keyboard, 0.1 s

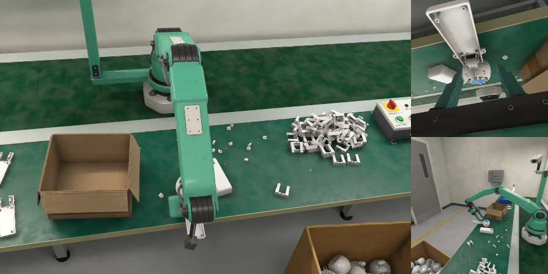R 21 886 612, -11 77 63, -98 2 -19, 60. Camera 952, 5 73 69, 100 -7 0

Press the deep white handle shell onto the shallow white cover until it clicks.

> d2 r2 s1
